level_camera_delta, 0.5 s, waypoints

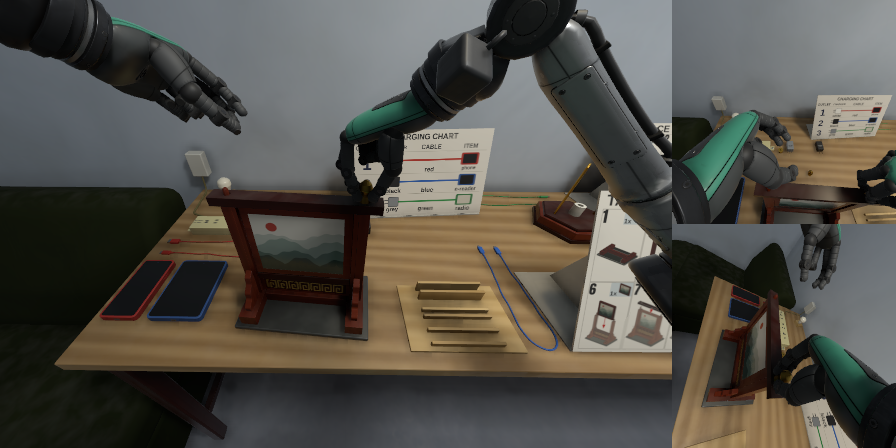R 42 179 294, -2 100 6, -86 -5 50, 8, tips 15 34 124, 24 54 126, 6 60 124, -10 43 56, -22 42 51. L -141 93 344, 62 76 16, 25 0 -97, 38, tips 15 -20 125, 24 -73 126, 6 -73 125, -10 -40 66, -21 -39 60. Base. Head 0 30. Camera 1276, 0 63 78, 100 0 0

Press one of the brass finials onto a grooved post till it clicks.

R495467535498487499531t501482500i499520499m501521501r500499504l500499503 L437501501500500500499t500500500i500500500m500500500r500500499l500500500 B500500500
